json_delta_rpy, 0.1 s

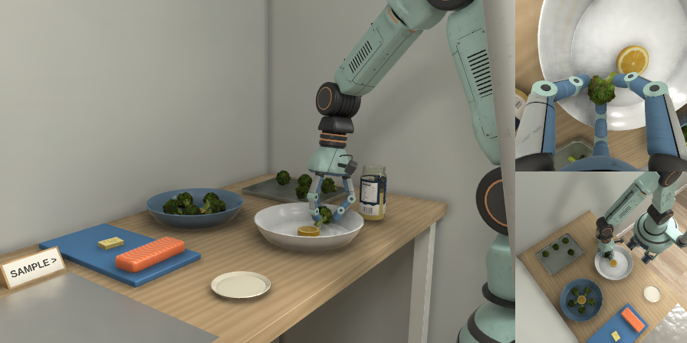R 361 -23 885, 1 18 -98, 88 47 9, 36, tips 0 -26 146, 23 14 146, -23 13 146. Base. Camera -208 927 1238, 61 -76 -23, -78 -62 -1

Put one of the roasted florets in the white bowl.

{"arm": {"thumb": {"thumb_x": 0.0, "thumb_y": -2.1, "thumb_z": 0.0}, "index": {"index_x": 2.1, "index_y": 2.0, "index_z": 0.0}, "middle": {"middle_x": -2.1, "middle_y": 1.1, "middle_z": 0.0}}}
